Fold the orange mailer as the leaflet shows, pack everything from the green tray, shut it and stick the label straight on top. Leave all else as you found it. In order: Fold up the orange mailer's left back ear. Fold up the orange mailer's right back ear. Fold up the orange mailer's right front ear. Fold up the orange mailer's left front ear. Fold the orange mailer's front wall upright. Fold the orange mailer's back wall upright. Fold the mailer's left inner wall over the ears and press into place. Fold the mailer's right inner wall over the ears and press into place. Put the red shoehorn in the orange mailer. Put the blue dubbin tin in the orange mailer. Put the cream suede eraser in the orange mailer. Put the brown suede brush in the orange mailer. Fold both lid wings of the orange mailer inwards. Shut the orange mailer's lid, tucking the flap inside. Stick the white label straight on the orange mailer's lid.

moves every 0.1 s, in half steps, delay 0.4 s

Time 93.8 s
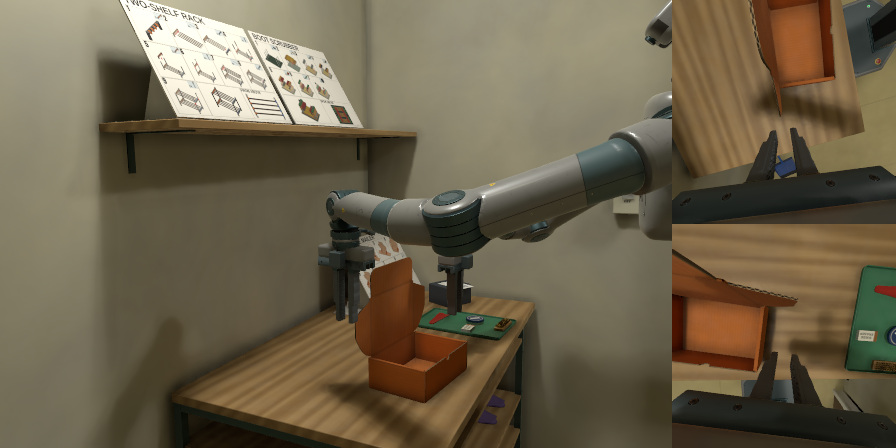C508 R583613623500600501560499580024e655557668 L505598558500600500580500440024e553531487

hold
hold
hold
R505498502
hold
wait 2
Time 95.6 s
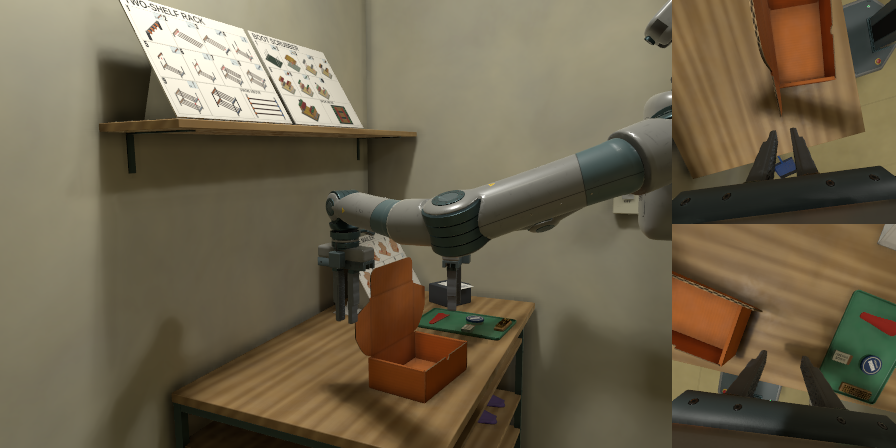C508 R585615643501600500531500595062e663550678 L505598558500600500580500440024e553531487

R504508599501452502500
R506506598501452502500
R506506598501452502500
R505506597500452500500
R506506598500454500500
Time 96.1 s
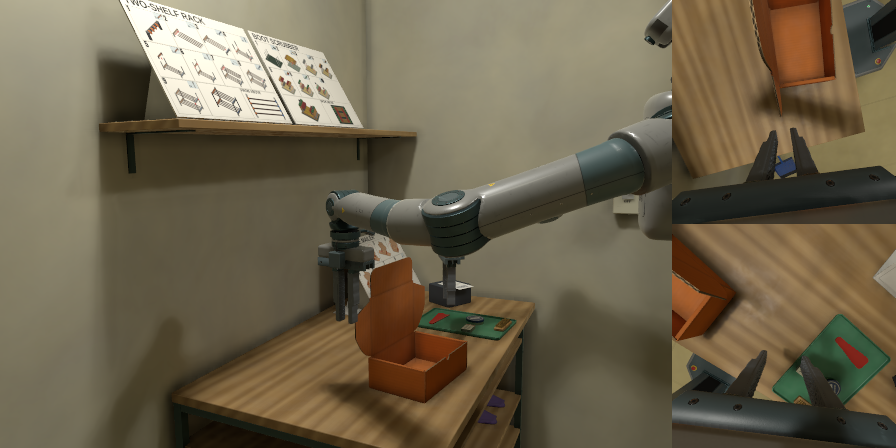C508 R586617662501600500501500600062e667546683 L505598558500600500580500440024e553531487

R504508599501454502500
R505508597501452502500e493478508
R504508595501452502500
R505510588503452501500
R505516579503452501500
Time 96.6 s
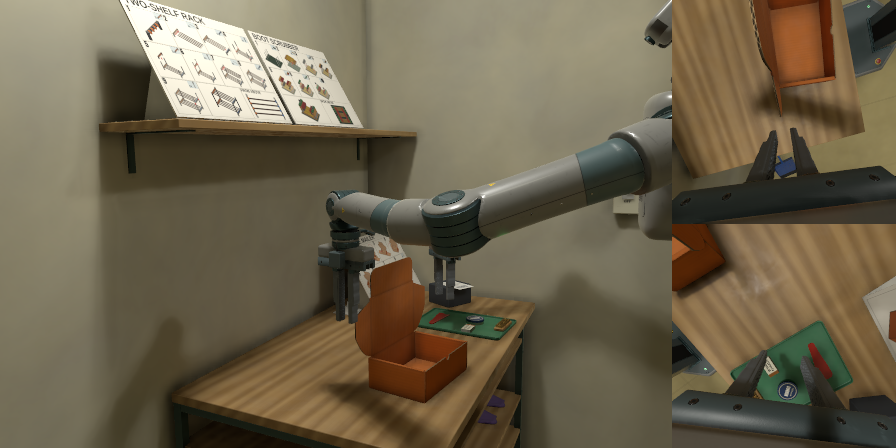C508 R586619685501600499464501593062e671540687 L505598558500600500580500440024e553531487

R504526568503452501500
R503536559501454502500
R503546541500456500500
R503548523501462502500
R503534510503474501500
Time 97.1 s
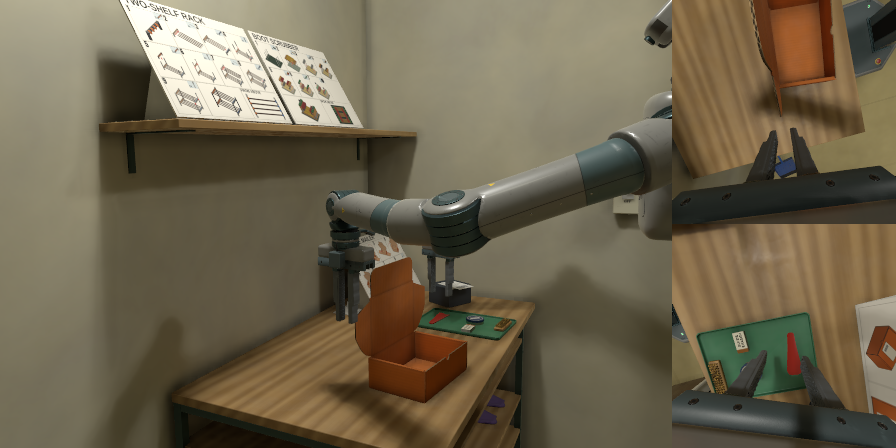C508 R587622703500600500434500575062e669537688 L505598558500600500580500440024e553531487

hold
R502504499
hold
R501498497500500500500
hold
